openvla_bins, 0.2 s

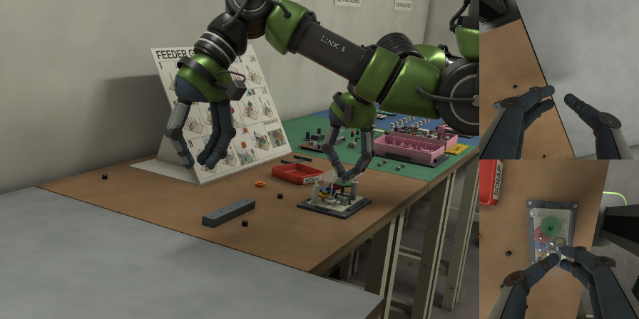R 206 21 1256, -8 97 22, 93 15 -35, 0, tips 0 -8 145, 12 11 146, -12 7 146. L -62 -4 970, -9 96 25, -81 8 -59, 14, tips 0 16 146, 12 -15 147, -12 -15 146. Base. Camera 391, 9 -96 -25

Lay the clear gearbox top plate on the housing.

128 131 129 128 128 128 0 128 128 128 128 128 128 128 128 128 128 128 128 128 128 128 30 128 128 128 128 128 128 128 128 128 128 128 128
